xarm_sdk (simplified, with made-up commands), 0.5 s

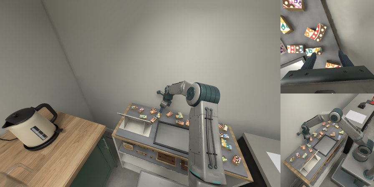R 669 156 878, 5 13 -99, 94 -34 1, 70. Base. Camera 6 174 1555, 75 22 -62, 28 -96 0
arm.set_servo_cartesian([668.5, 156.1, 877.7, 179.6, -8.2, 70.5])
arm.set_gripper_position(542)
base.move(0.0, 0.0, 0.0)

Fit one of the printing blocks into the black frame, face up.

arm.set_servo_cartesian([645.9, 166.3, 889.4, 177.0, -3.4, 113.8])
arm.set_gripper_position(317)
base.move(0.1, 0.0, 0.0)
